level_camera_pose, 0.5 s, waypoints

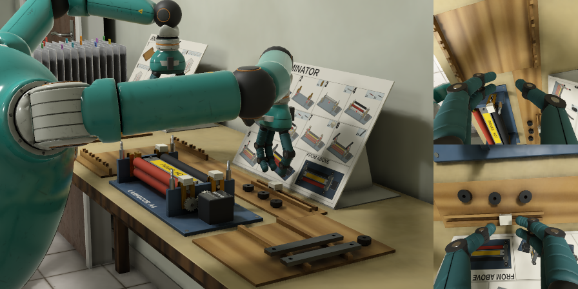R 132 440 1557, 1 100 0, -50 1 87, 33, tips 0 -26 146, 12 25 147, -12 25 146. L -124 355 1819, -1 100 0, 97 1 24, 32, tips 0 25 145, 12 -24 147, -12 -24 147. Base. Camera 1308, 0 24 97, 100 0 0
R533610639501600500450501587033t500500500i500500500m500500500 L469589705499600500597501524032t500500500i500500500m500500500 B500500500

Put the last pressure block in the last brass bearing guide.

R533618639501600500451500587034 Li500501500m500501500
